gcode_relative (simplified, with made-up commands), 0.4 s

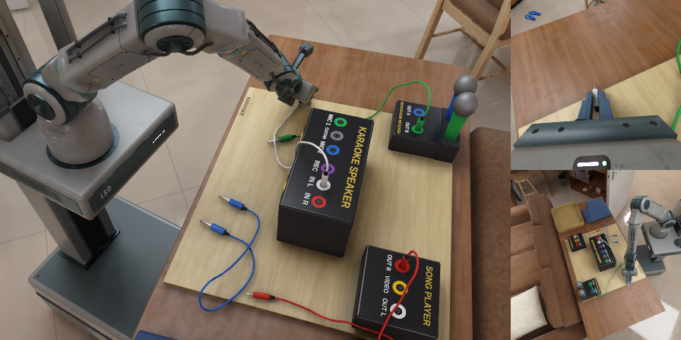R 434 422 28, 8 63 -77, 99 -13 0, 11. Base. Camera 769 -446 845, -31 55 -77, 87 49 0

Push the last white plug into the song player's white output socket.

G91 G1 X-38.1 Y-35.0 Z58.1 A-2.7 B-2.9 C2.8 S0.0
